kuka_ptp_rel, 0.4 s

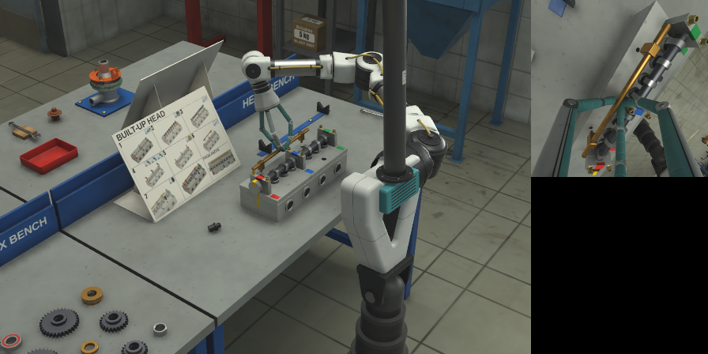R joints 109 36 -101 80 114 -107 -141, 593 -245 132, -37 -5 -93, -92 -10 37, 6, tips 0 -13 199, 5 6 197, -5 6 197. Torso joints 281. Base. Camera -824 1309 1388, 58 -60 -54, -73 -69 -2

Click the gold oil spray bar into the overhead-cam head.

PTP_REL {A1 -0.22, A2 0.14, A3 0.06, A4 0.15, A5 -0.19, A6 0.12, A7 0.00}
GRIP(0.0)
